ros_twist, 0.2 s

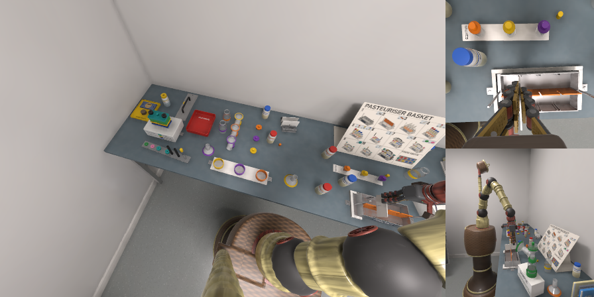R 410 -463 123, 11 0 -99, 2 -100 0, 2. Base. Camera 37 205 896, 45 15 -88, 30 -95 0

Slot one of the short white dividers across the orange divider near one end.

twist: {linear: {x: 0.000, y: -0.002, z: -0.023}, angular: {x: 0.00, y: 0.00, z: 0.00}}
gripper: {position: 0.000}
cmd_vel: {linear: {x: 0.000, y: 0.000}, angular: {z: 0.00}}
